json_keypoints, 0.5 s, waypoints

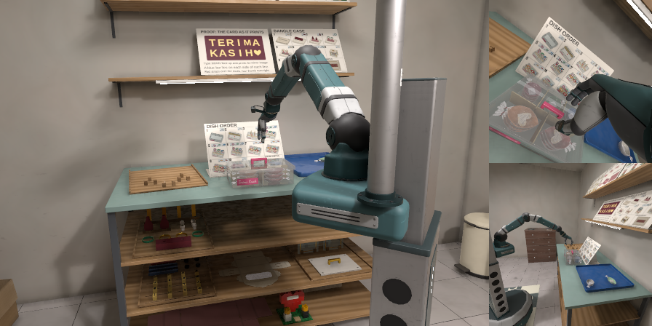R 615 -489 221, 13 1 -99, 64 -77 7, 47, tips 15 16 124, 21 78 126, 4 77 125. Base. Camera -212 906 466, 54 -81 -22, -84 -55 -3
{"arm": {"points": [600.2, -490.9, 340.1, 594.1, -463.4, 218.8, 636.7, -514.8, 223.4], "thumb": [14.6, 15.7, 124.2], "index": [21.3, 78.1, 125.5], "middle": [3.8, 77.3, 125.2]}, "base": [0.0, 0.0, 0.000]}

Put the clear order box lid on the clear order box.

{"done": true}
